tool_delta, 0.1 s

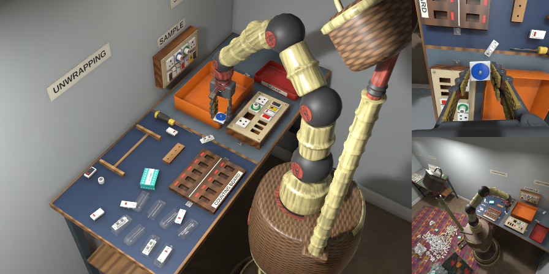R 62 1331 1303, -1 100 -1, -89 -1 46, 47. Base. Camera 1474, 0 75 66, 100 0 0

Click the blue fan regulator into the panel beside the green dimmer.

R440467500500499505491 B500500500
